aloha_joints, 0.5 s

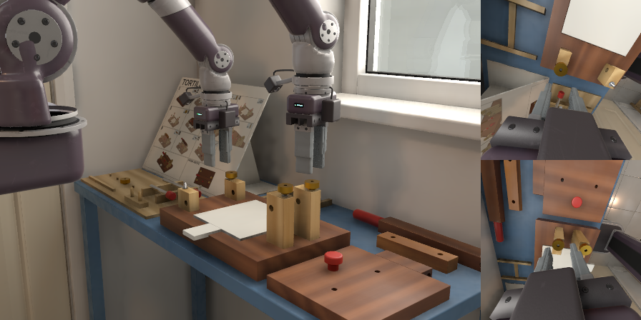R joints 4 35 24 79 0 42 66, 514 -217 179, 0 0 -100, -94 -34 0, 36. L joints -9 47 25 67 0 41 -73, 538 109 121, 0 0 -100, -99 -12 0, 36. Torso joints 758. Base. Camera -123 -876 409, 58 78 -24, 80 -59 -1
[-0.165, 0.814, 0.441, 1.167, -0.003, 0.713, -1.279, 0.38, 0.062, 0.616, 0.418, 1.375, 0.006, 0.733, 1.158, 0.39, 0.758, 0.000, 0.000, 0.000]

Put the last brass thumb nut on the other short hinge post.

[0.045, 0.726, 0.532, 1.297, -0.012, 0.586, -0.479, 0.42, 0.059, 0.556, 0.448, 1.439, -0.008, 0.700, 0.131, 0.39, 0.758, 0.000, 0.000, 0.000]
